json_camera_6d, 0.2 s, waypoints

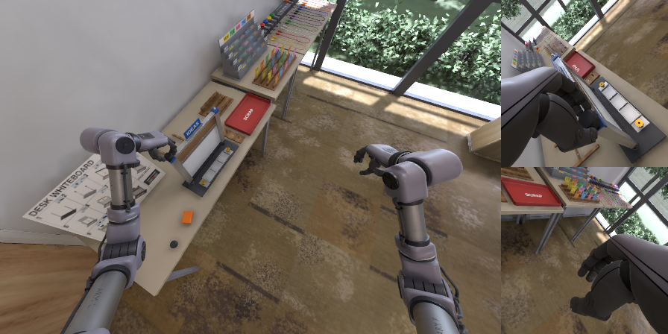R 399 -3 605, 0 45 89, 0 -89 45, 33, tips 15 23 124, 23 70 125, 5 71 125, -11 40 66, -27 37 59. L -327 -46 660, -2 45 89, -62 69 -36, 26, tips 14 -26 124, 22 -67 124, 5 -67 125, -12 -43 56, -28 -40 51. Base. Head 0 63. Camera 885, 0 -45 -89
{"right": {"position": [0.399, -0.003, 0.605], "rotation": [-1.000, 0.001, -0.002, -0.002, -0.892, 0.453], "gripper": 0.033, "thumb": [0.015, 0.023, 0.124], "index": [0.023, 0.070, 0.125], "middle": [0.005, 0.071, 0.125], "ring": [-0.011, 0.040, 0.066], "little": [-0.027, 0.037, 0.059]}, "left": {"position": [-0.327, -0.046, 0.660], "rotation": [0.781, 0.563, -0.270, -0.624, 0.693, -0.361], "gripper": 0.026, "thumb": [0.014, -0.026, 0.124], "index": [0.022, -0.067, 0.124], "middle": [0.005, -0.067, 0.125], "ring": [-0.012, -0.043, 0.056], "little": [-0.028, -0.040, 0.051]}, "base": [0.000, 0.000, 0.000], "head": [0.000, 1.100]}

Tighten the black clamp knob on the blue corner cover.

{"right": {"position": [0.400, -0.004, 0.605], "rotation": [-1.000, 0.001, -0.001, -0.002, -0.892, 0.453], "gripper": 0.033, "thumb": [0.015, 0.022, 0.124], "index": [0.023, 0.071, 0.125], "middle": [0.005, 0.071, 0.125], "ring": [-0.011, 0.040, 0.066], "little": [-0.027, 0.038, 0.059]}, "left": {"position": [-0.326, -0.046, 0.660], "rotation": [0.466, 0.790, -0.399, -0.885, 0.413, -0.216], "gripper": 0.012, "thumb": [0.016, -0.041, 0.121], "index": [0.022, -0.062, 0.124], "middle": [0.005, -0.061, 0.123], "ring": [-0.012, -0.042, 0.056], "little": [-0.027, -0.040, 0.051]}, "base": [0.000, 0.000, 0.000], "head": [-0.001, 1.100]}
